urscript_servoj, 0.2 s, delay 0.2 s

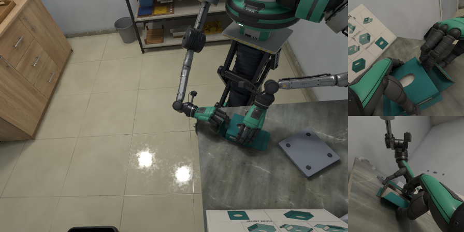R joints 41 1 -49 32 130 -80 -115, 414 118 46, -20 79 -58, -14 56 82, 39, tips 14 12 124, 24 65 126, 6 66 126, -10 40 66, -22 40 59. L joints 29 66 -67 125 10 -61 90, 393 202 38, 9 -12 -99, -98 -21 -6, 96, tips 16 20 119, 21 -110 122, 4 -107 125, -12 -106 122, -28 -106 101. Torso joints 414. Base. Camera 854 318 834, -35 -43 -83, -65 75 -12
servoj([0.7182, 0.0096, -0.8578, 0.5655, 2.2622, -1.3983, -2.0099]) # right
rq_move(151) # right
set_thumb([0.014, 0.012, 0.124]) # right
set_index([0.024, 0.065, 0.126]) # right
set_middle([0.006, 0.066, 0.126]) # right
set_ring([-0.010, 0.040, 0.066]) # right
set_little([-0.022, 0.040, 0.059]) # right
servoj([0.5129, 1.1478, -1.1717, 2.1834, 0.1686, -1.0697, 1.5637]) # left
rq_move(0) # left
set_thumb([0.016, 0.020, 0.119]) # left
set_index([0.021, -0.110, 0.122]) # left
set_middle([0.004, -0.107, 0.125]) # left
set_ring([-0.012, -0.106, 0.122]) # left
set_little([-0.028, -0.106, 0.101]) # left
set_torso([0.414])
set_base([0.000, 0.000, 0.0000])

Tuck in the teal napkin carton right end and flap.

servoj([0.7201, -0.0016, -0.8483, 0.5706, 2.2692, -1.4022, -1.9961]) # right
rq_move(203) # right
set_thumb([0.016, 0.029, 0.122]) # right
set_index([0.023, 0.059, 0.123]) # right
set_middle([0.006, 0.061, 0.123]) # right
set_ring([-0.010, 0.040, 0.063]) # right
set_little([-0.021, 0.040, 0.057]) # right
servoj([0.5145, 1.1354, -1.1759, 2.1571, 0.1813, -1.0626, 1.5545]) # left
set_thumb([0.015, 0.013, 0.121]) # left
set_index([0.021, -0.099, 0.126]) # left
set_middle([0.004, -0.103, 0.126]) # left
set_ring([-0.012, -0.104, 0.123]) # left
set_base([0.000, 0.000, -0.0002])
